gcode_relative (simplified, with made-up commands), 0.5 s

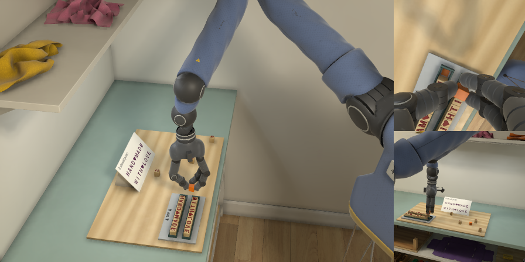R 515 -519 884, -5 6 -100, -97 22 6, 5, tips 0 -14 176, 15 10 176, -15 19 179. Base. Camera 1017 576 1920, -36 -74 -57, -90 43 1

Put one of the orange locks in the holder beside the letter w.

G91 G1 X-7.2 Y4.7 Z-26.6 A-0.2 B0.4 C3.0 S0.0
